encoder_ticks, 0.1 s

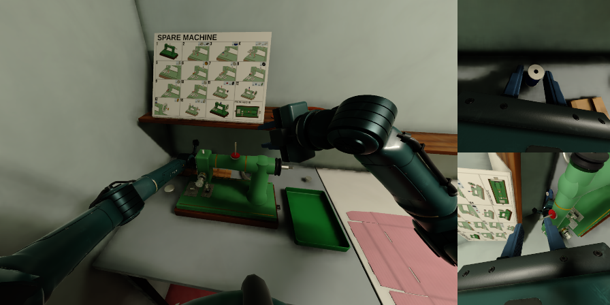R joints 65 29 -45 128 45 -87 -50, 475 -32 1155, 72 48 -50, -41 -29 -86, 37. L joints 58 18 -58 35 -116 22 -9, 761 219 829, 79 -22 -57, -27 -96 0, 36. Torso joints 402. Base. Head 8 35. Camera 117 12 1347, 81 12 -57, 14 -99 0
2791,2380,1537,3503,2560,1063,1484,37,2711,2253,1390,2443,723,2297,1949,36,402,0,0,2048,2140,2446

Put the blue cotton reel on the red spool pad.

2791,2380,1537,3503,2560,1063,1484,37,2710,2256,1389,2450,719,2299,1955,16,402,0,0,2048,2141,2445
